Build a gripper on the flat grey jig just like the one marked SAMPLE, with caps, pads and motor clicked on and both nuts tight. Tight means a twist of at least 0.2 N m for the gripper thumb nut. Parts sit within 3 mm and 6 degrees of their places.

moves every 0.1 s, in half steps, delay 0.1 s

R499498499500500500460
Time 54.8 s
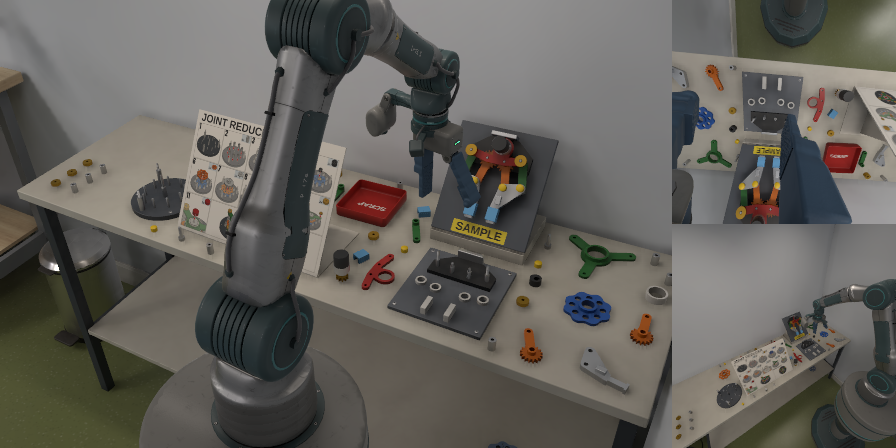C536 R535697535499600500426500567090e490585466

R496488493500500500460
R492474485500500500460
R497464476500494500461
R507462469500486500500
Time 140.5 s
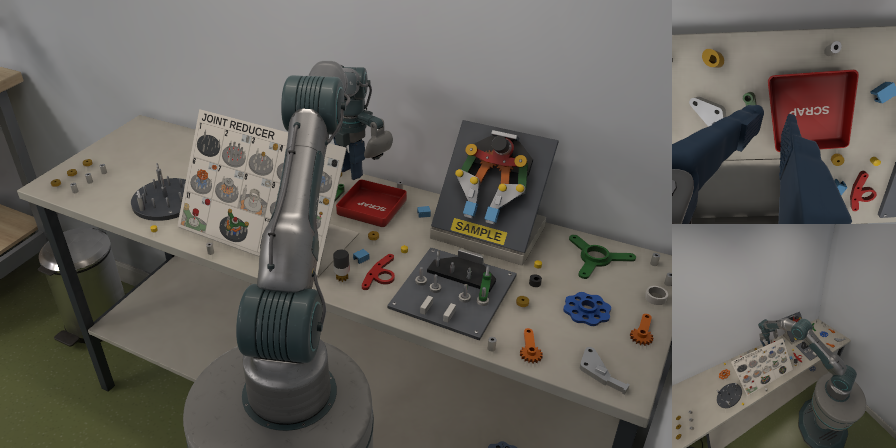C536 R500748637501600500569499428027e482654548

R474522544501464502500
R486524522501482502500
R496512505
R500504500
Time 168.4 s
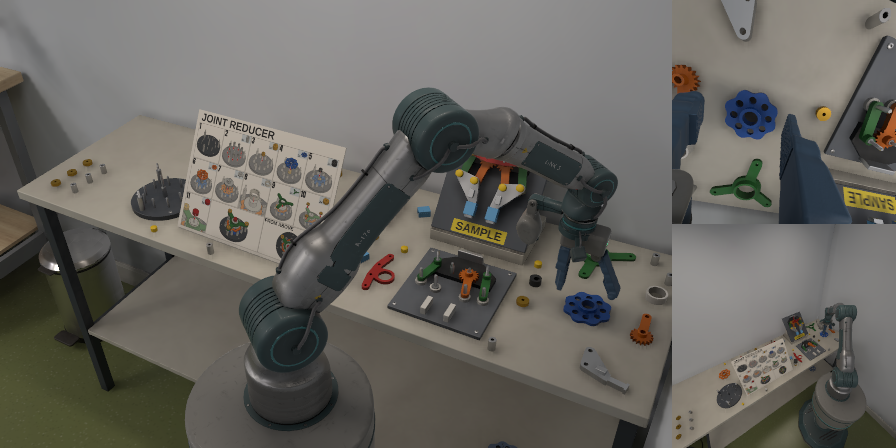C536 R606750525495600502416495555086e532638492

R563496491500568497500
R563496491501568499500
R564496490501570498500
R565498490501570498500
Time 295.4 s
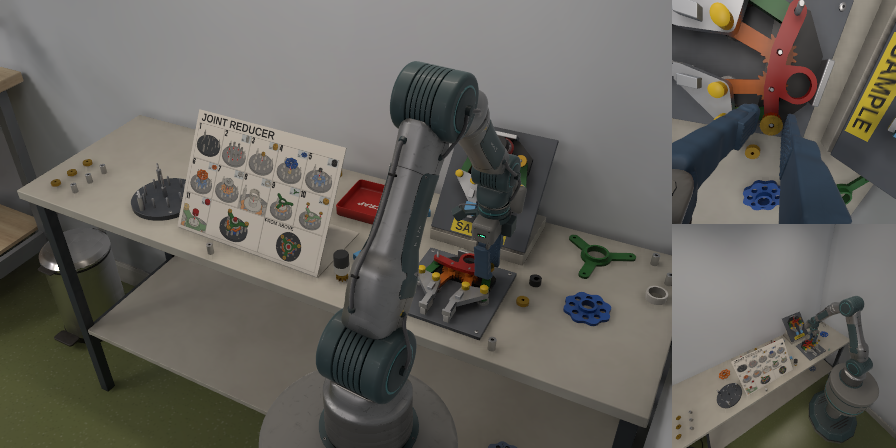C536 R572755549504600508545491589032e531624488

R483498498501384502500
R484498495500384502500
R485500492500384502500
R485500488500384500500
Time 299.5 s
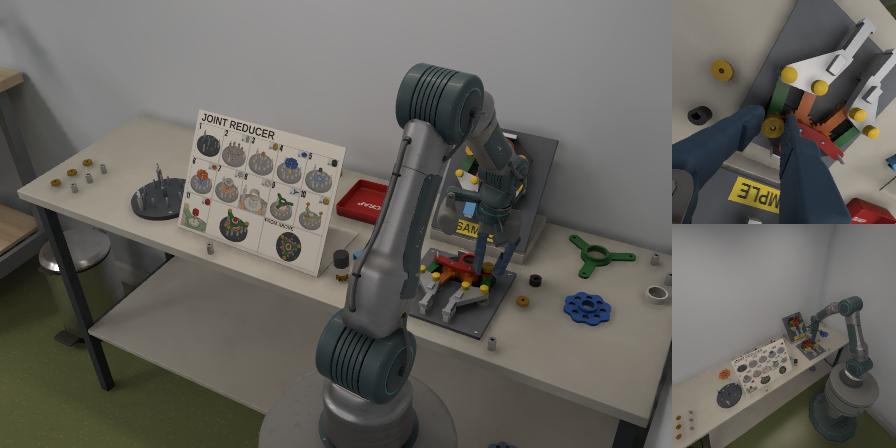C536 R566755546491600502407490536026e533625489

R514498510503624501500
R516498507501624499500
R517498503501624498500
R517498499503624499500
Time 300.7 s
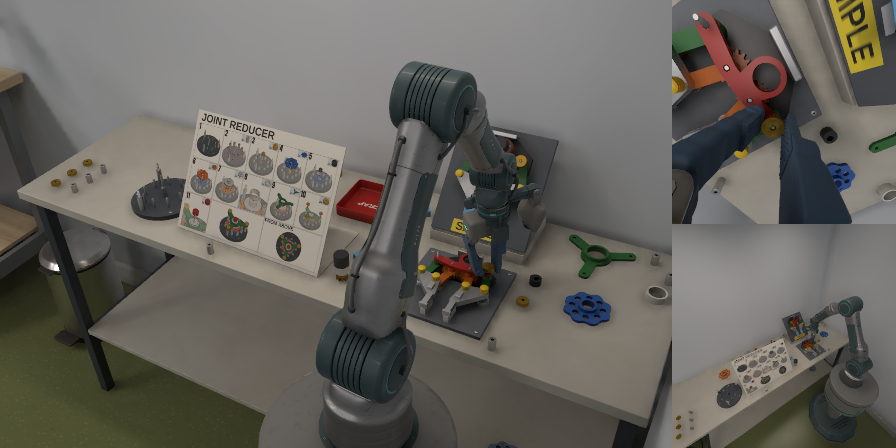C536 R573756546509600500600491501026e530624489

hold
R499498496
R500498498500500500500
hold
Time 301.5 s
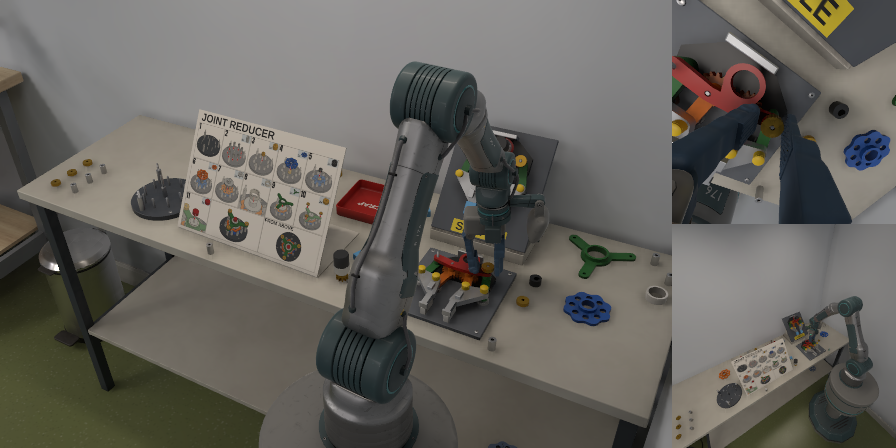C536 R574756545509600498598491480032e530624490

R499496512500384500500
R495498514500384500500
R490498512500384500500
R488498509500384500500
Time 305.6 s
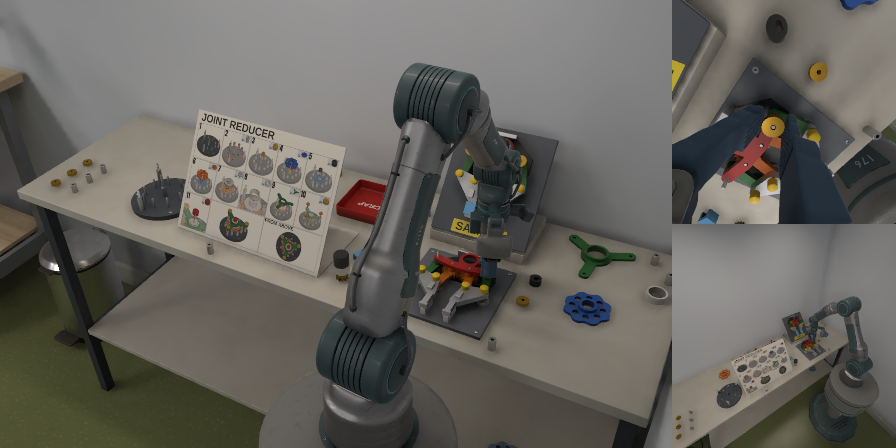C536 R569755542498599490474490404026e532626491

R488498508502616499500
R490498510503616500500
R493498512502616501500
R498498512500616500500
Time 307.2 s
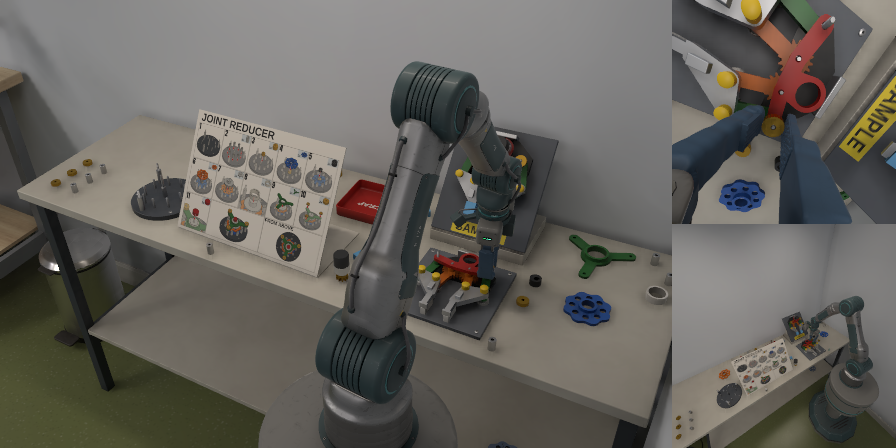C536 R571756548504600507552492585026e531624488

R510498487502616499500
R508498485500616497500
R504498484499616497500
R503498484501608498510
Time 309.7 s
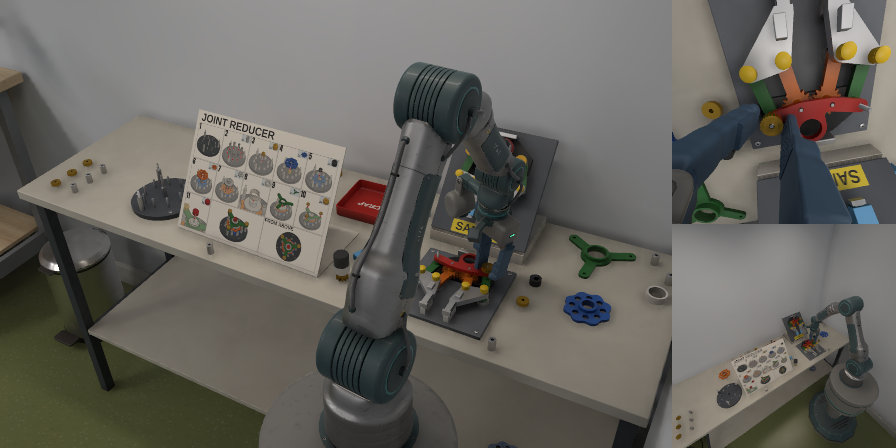C536 R567755548493600506428491569032e532624489

R492498483499384501500
R494498483500384500500
R497496484500384500500
R500498484500384500500
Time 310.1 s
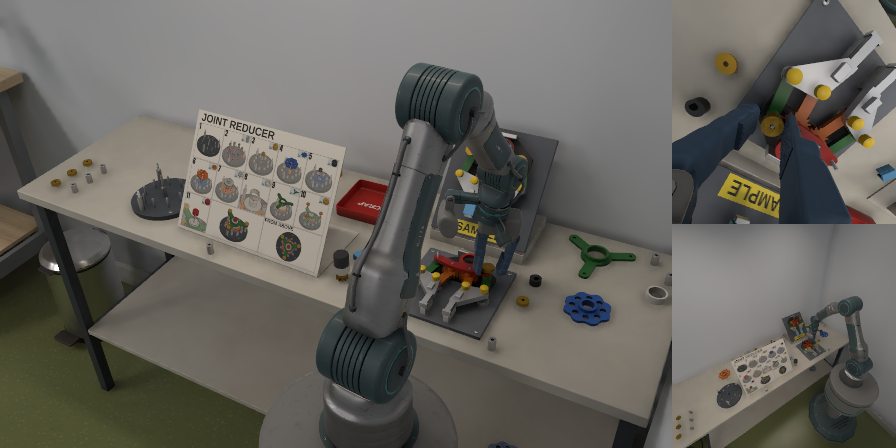C536 R566755545490600500401490504032e532625489

R505498482498384502500
R507498483498384501500
R509498487500384500500
R512498489500384500500
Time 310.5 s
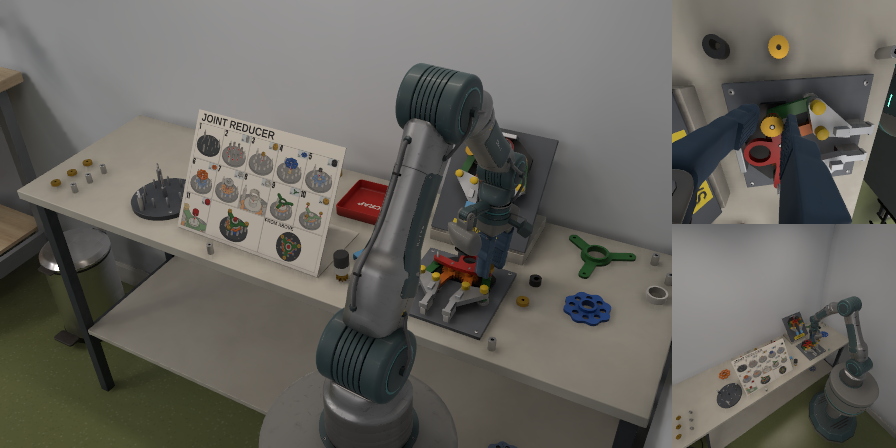C536 R567755543492599493430489429032e533626490

R514496492500384500500
R515496495500384500500
R514498498500384500500
R514498501500384498500
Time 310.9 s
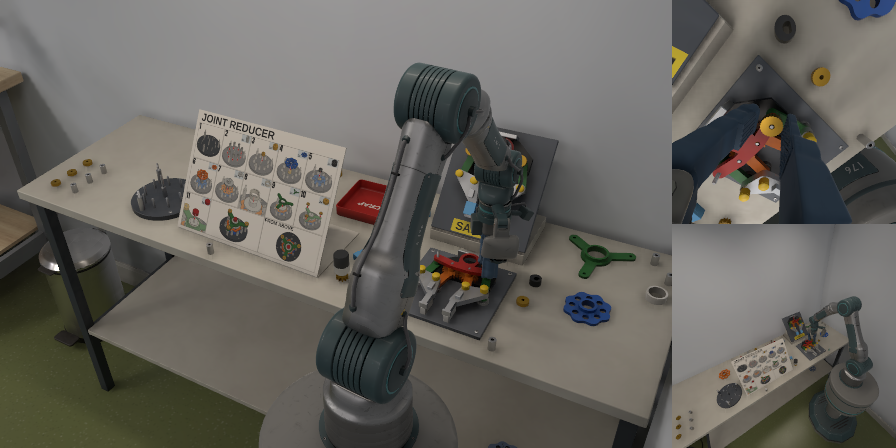C536 R570755541499599490506490401032e532625491

R513498506500384498500
R510496508500392500500
R506498506500430500500
R500498503501472499468
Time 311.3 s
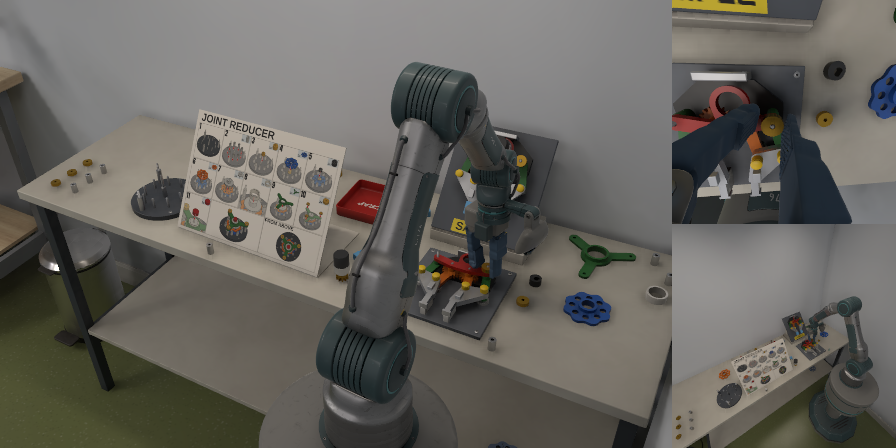C536 R573755543506600492574490433032e531625490

hold
hold
hold
hold
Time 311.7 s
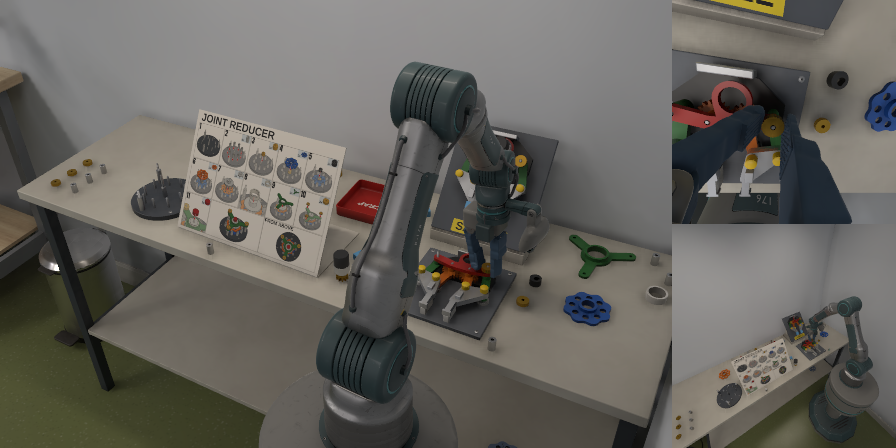C536 R573755543507600493577490437026e531625490

hold
R495496494500546500500
R490496490501592502500
R487496490501616501500
R486496493500616500500
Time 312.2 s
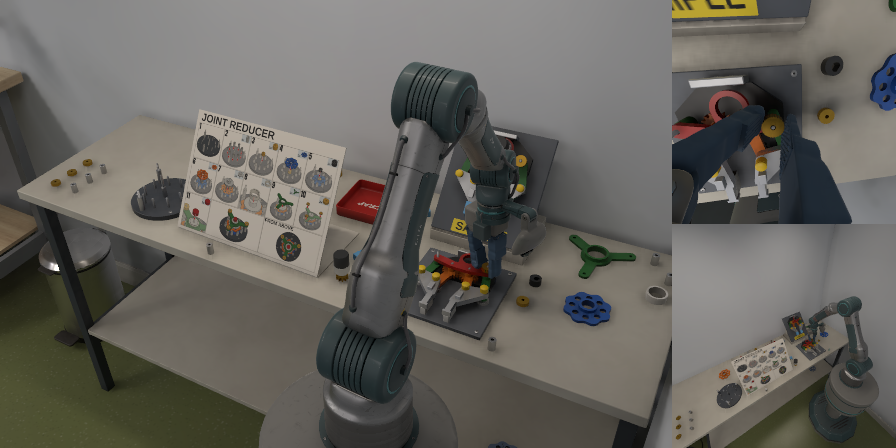C536 R572755542505600492554490417026e531625490

R484496496500616500500
R484496499500616500500
R486496503500616502500
R487496505500616502500
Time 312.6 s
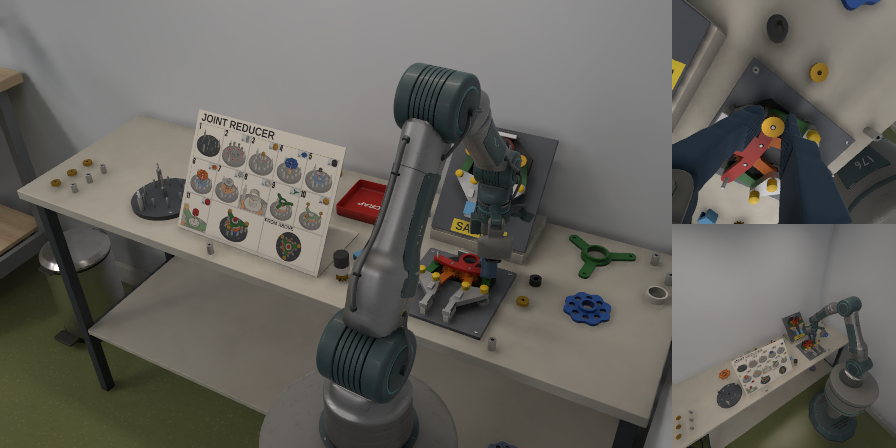C536 R569755542498600491475490404026e532625491

R488496508500616500500
R490496510500616500500
R493496512500616500500
R495496513500616500500
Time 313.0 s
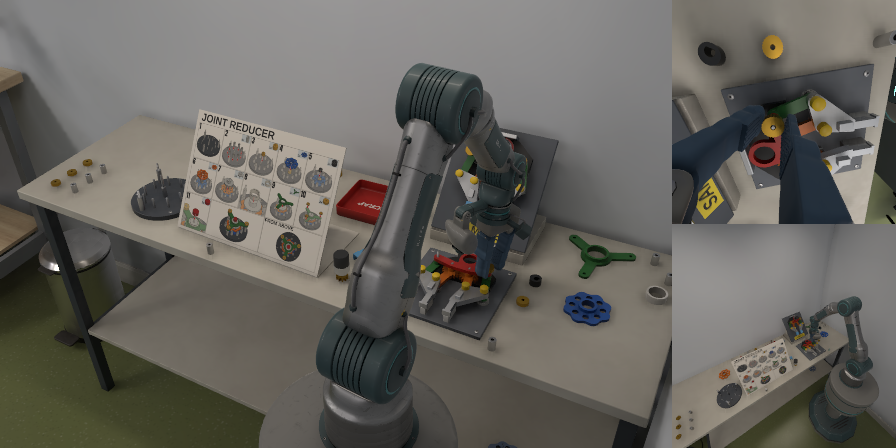C536 R567755543491600495412490454026e533625490

R500496515500616500500
R503496514502616500500
R506496513502614500500
R508496512502614499500
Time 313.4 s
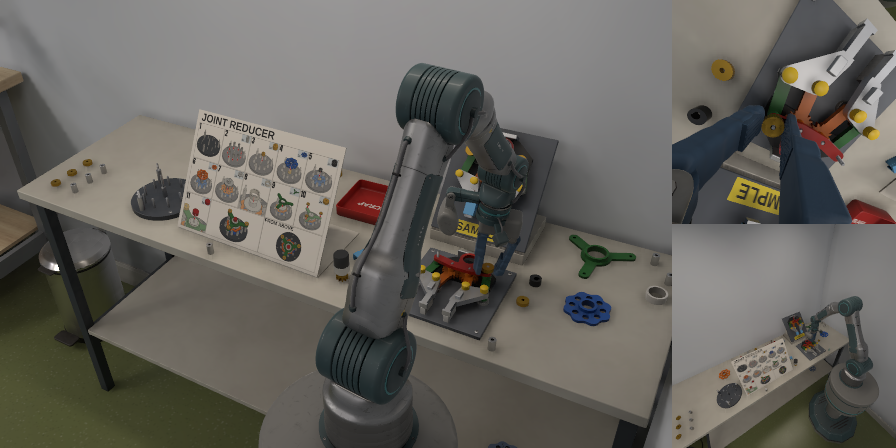C536 R566756546490600502406490534026e533625489

R511498510502616499500
R512498508501616499500
R515498503501616498500
R515498500501616498500
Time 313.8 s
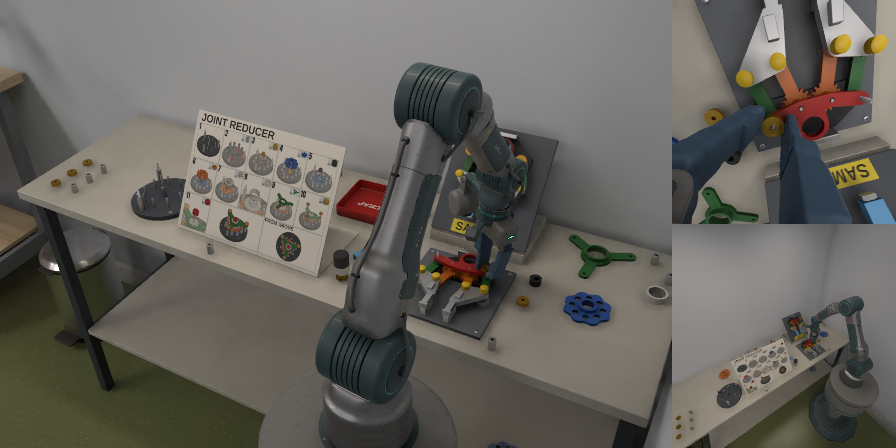C536 R569756549496600508471491595026e532624488

R515498497500616498500
R516498496500616498500
R515498493500616500500
R513498490502614499500
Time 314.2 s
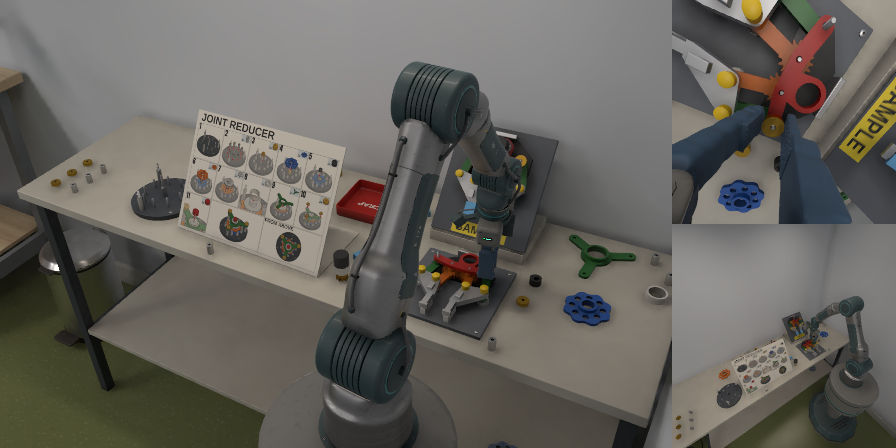C536 R571756549503600508542492590026e531624488

R510498487502614499500
R508498485499616499500
R505498484498616499500
R501498484499608497510
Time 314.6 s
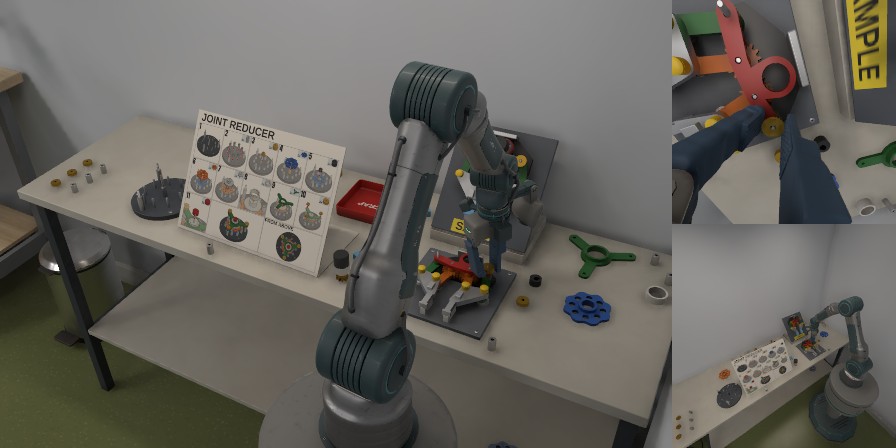C536 R573756547508600503595492531026e530624489

R501498488500570498506
R500498494500528500500
hold
R498498498500500500500
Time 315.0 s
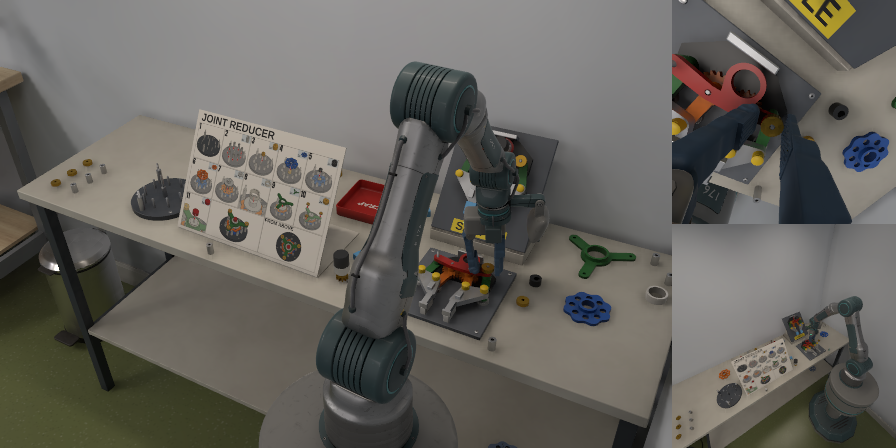C536 R574756545509600498597491479032e531624490

hold
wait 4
R497496496
hold
hold
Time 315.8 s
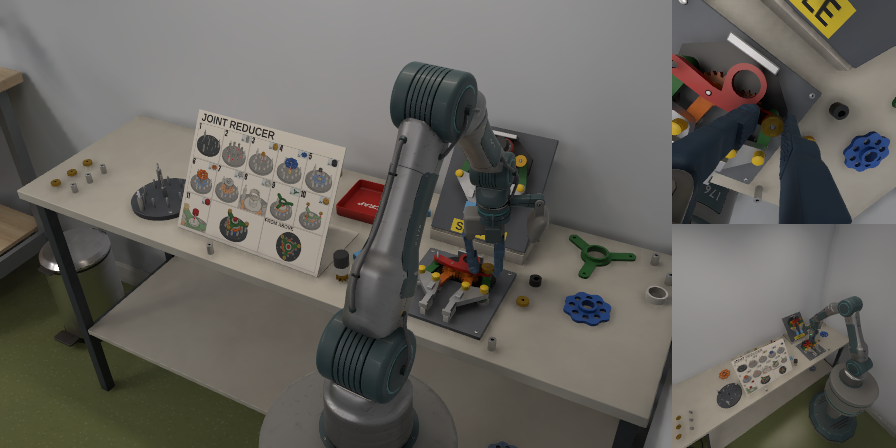C536 R573756545509600498597491479032e530624489

hold
R499498504500452500500
R500498512500402500500
R499498516500378500500
R496498516500376500500
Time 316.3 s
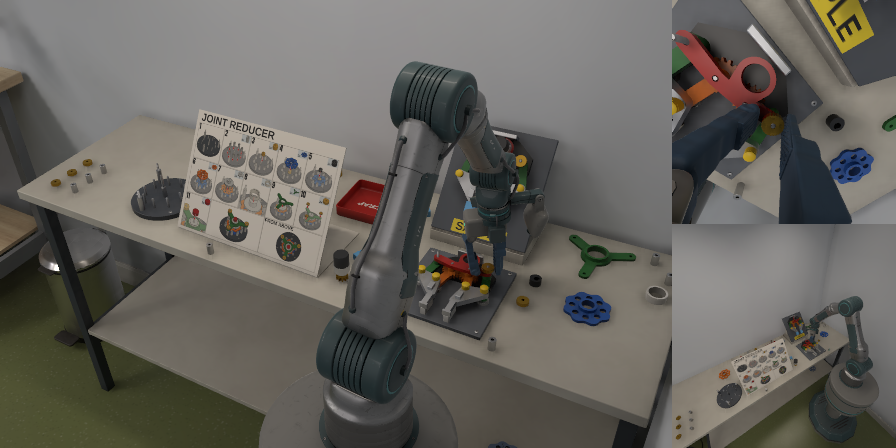C536 R573756546509600500599491512032e530624489

R492498512500378500500
R486496510502378501500
R484496507501378501500
R483498504501376502500
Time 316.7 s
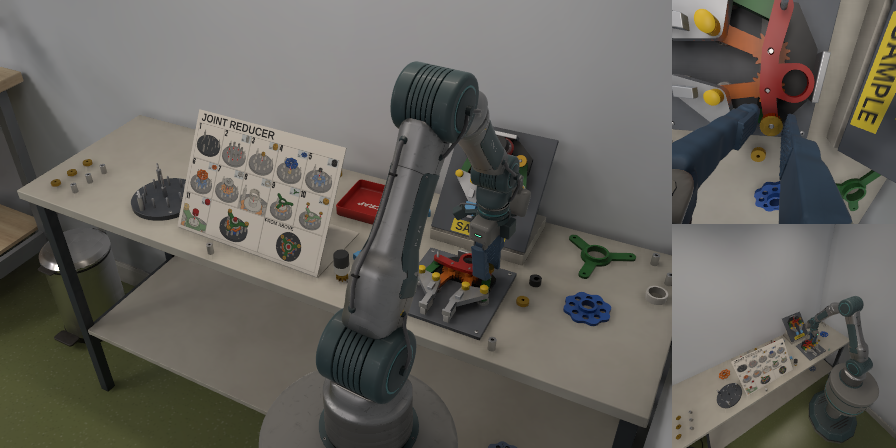C536 R572756549505600507555492583032e531624489

R483498500500376500500
R483498496500376500500
R483496492500378502500
R485498489501378503500
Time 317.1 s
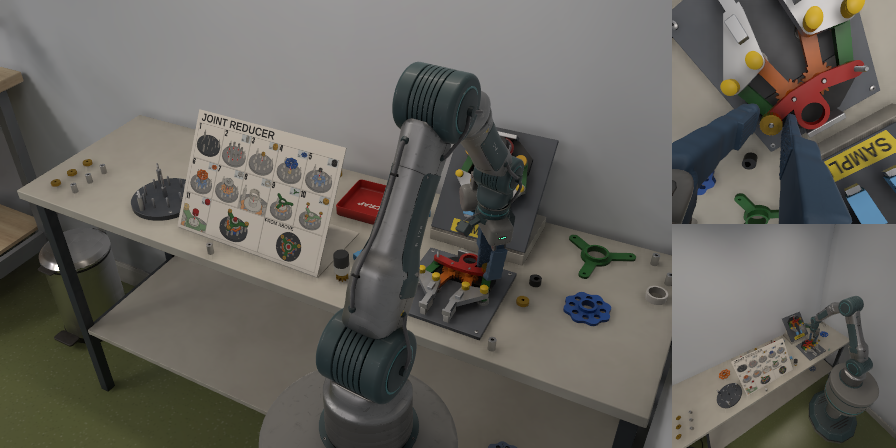C536 R569755549497600508471492595032e531624489

R487498486501378503500
R491498483500376500500
R495496482500376500500
R497498482500378500500
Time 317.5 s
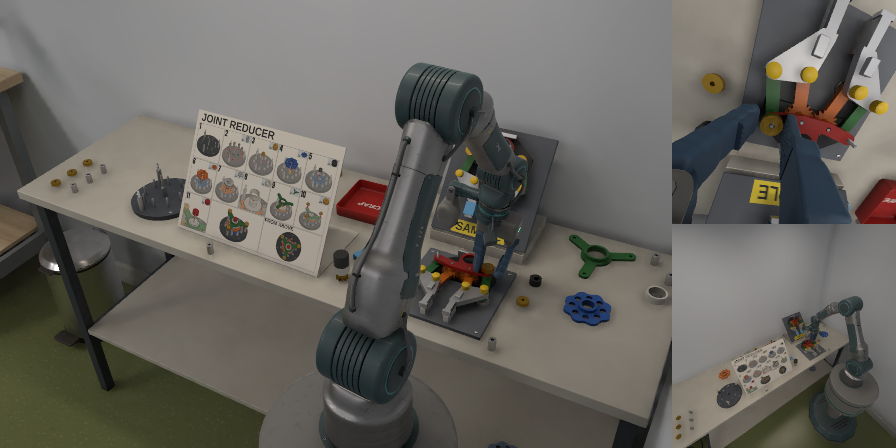C536 R566755547491600503408490538032e532625489

R501498482500378500500
R503498482498378500500
R507498483498378501500
R509498487499378502500
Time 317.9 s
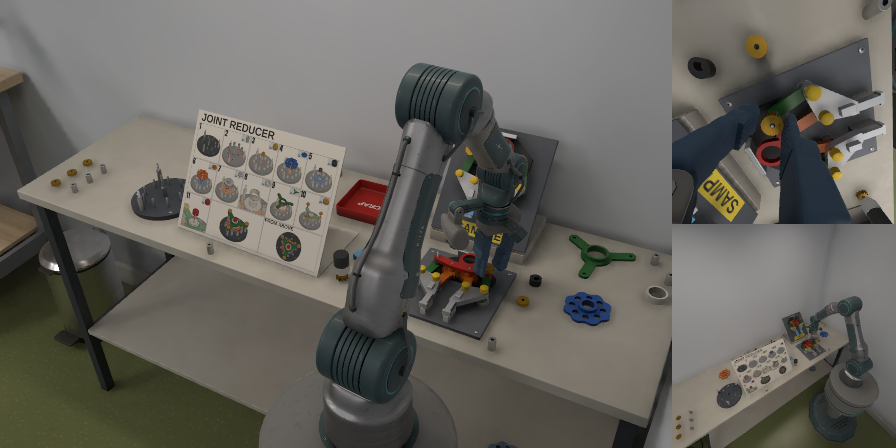C536 R566755544491600495412490454032e532625490

R513498490500378500500
R514496492500376500500
R515496495500376500500
R516498499500378500500
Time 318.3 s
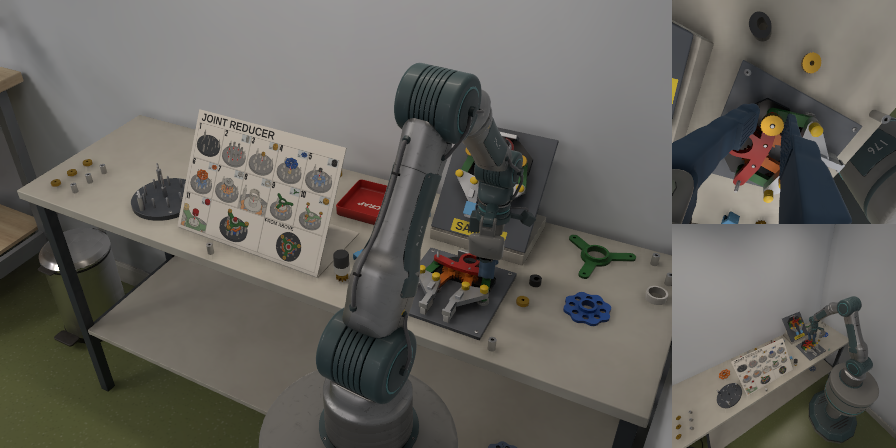C536 R569755541498599490490490401032e532625491

R516498504500378498500
R513498507500386498500
R506498505500426500500
R500498503500472500468
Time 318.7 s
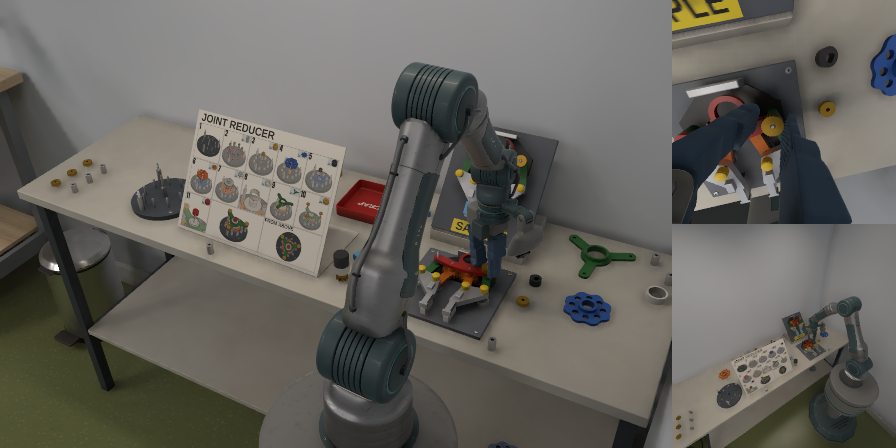C536 R572755542505599491560490421032e531625491

hold
hold
hold
hold
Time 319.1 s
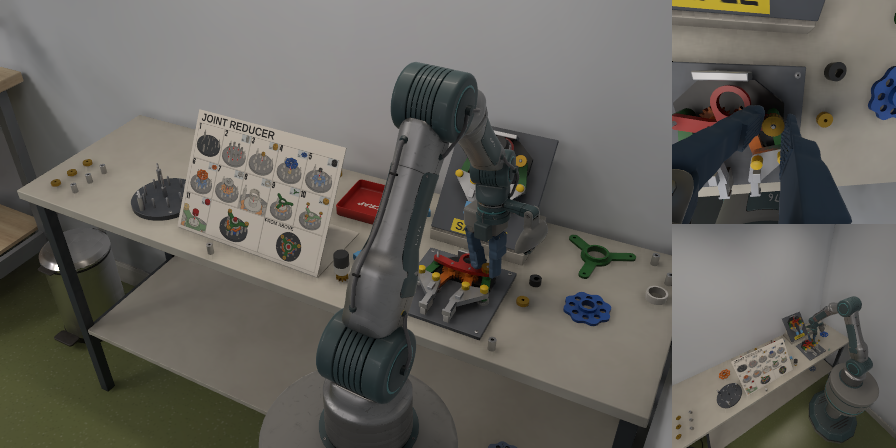C536 R572755543506599492570490429026e531625491

hold
R494498494503548500500
R490498493503596500500
R485498493500622500500
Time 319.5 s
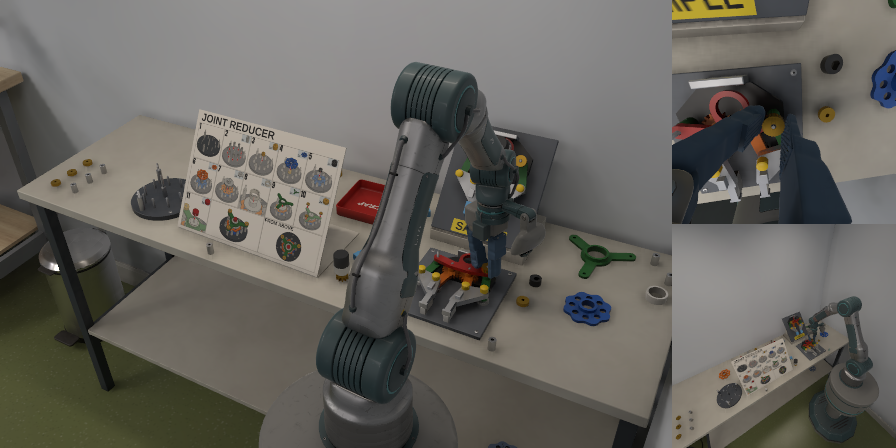C536 R572755542505600492553490415025e531625491

R485498495500622500500
R484498498500624500500
R486498502500624502500
R487498505500622502500
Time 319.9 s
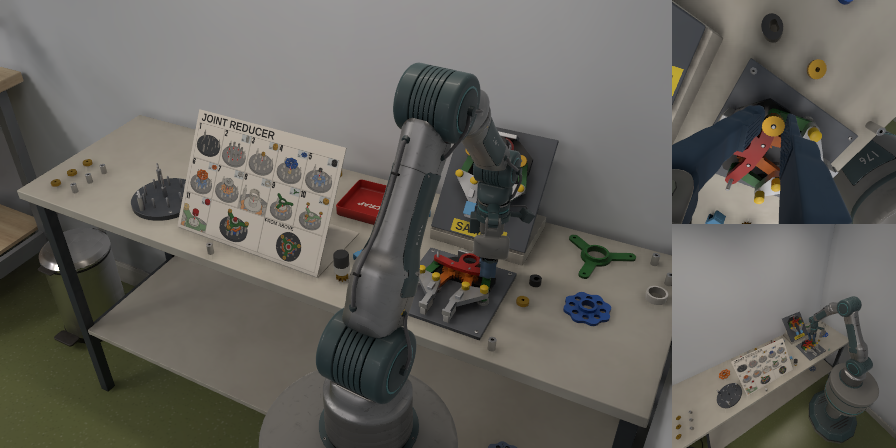C536 R569755542497600491468490406025e532625491

R488498508500622500500
R490498510500622500500
R492498512500622500500
R497498514502622501500
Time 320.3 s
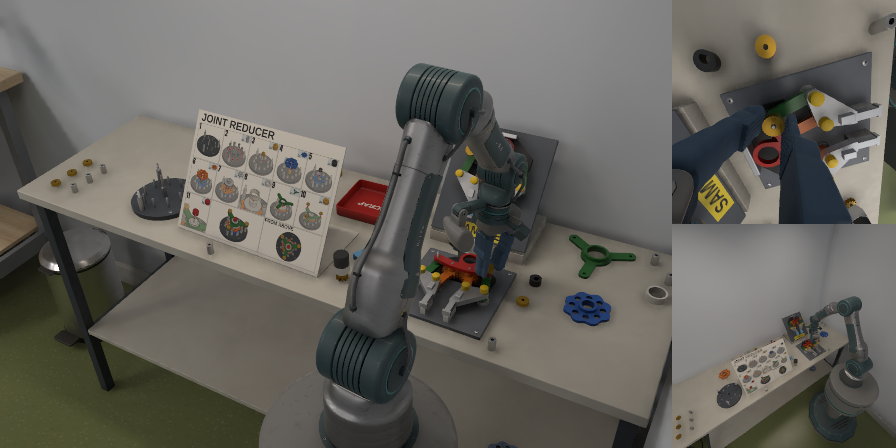C536 R567755544491599496407490463025e533626490

R500498515502624501500
R503498514502624500500
R506498513500622500500
R509498511500622500500
